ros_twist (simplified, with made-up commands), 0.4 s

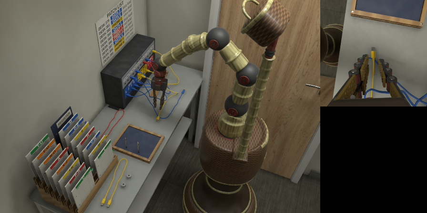R 485 -84 915, 0 20 -98, 100 0 0, 24. Camera 165 1292 2308, 15 -69 -71, -98 -22 0

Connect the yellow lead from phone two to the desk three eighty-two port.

twist: {linear: {x: 0.014, y: 0.001, z: -0.034}, angular: {x: -0.10, y: 0.42, z: 0.07}}
gripper: {position: 0.024}
